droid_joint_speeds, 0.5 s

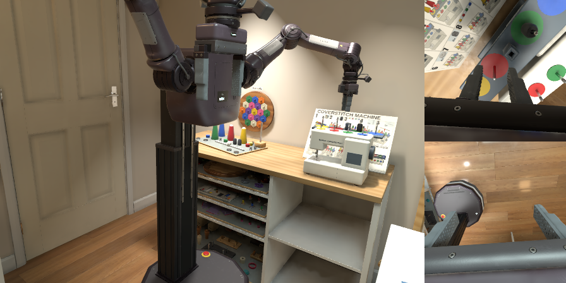R joints -2 143 5 96 -84 53 103, 399 -433 1201, 0 0 -100, 0 -100 0, 110. L joints -25 133 -10 70 -63 50 -58, 431 621 1065, 0 0 -100, 54 -84 0, 35. Torso joints 717. Base. Camera 726 -918 1251, -56 79 -25, 81 59 3

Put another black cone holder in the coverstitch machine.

[-0.01, 0.00, 0.00, -0.01, 0.00, 0.00, 0.00, 0.00, 0.98, -0.14, -0.79, 0.47, -0.11, -0.29, -0.31, 0.68, 0.000, 0.000, 0.000, 0.000]
